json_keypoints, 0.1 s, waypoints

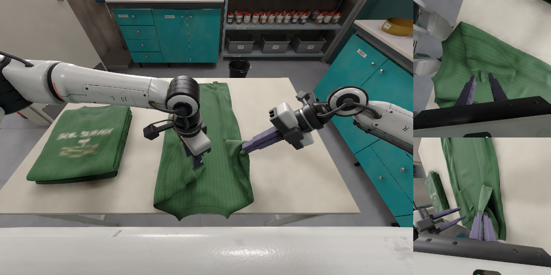R 394 -133 908, 0 65 -76, -30 -72 -62, 5. L 371 45 874, 0 1 -100, 83 56 0, 38. Base. Head 0 55. Camera 142 0 1324, 57 0 -82, 0 -100 0
{"right": {"points": [393.5, -211.1, 999.2, 397.6, -124.2, 915.6, 390.2, -142.0, 900.3]}, "left": {"points": [371.4, 44.1, 994.4, 395.6, 61.2, 874.5, 347.3, 28.5, 874.3]}, "base": [0.0, 0.0, 0.000], "head": [-0.001, 0.958]}

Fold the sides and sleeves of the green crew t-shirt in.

{"right": {"points": [398.8, -236.7, 992.0, 401.4, -144.7, 914.4, 396.1, -158.3, 900.7]}, "left": {"points": [371.5, 22.9, 983.0, 397.6, 36.0, 863.0, 345.5, 9.8, 863.0]}, "base": [0.4, 0.0, 0.000], "head": [-0.002, 0.947]}
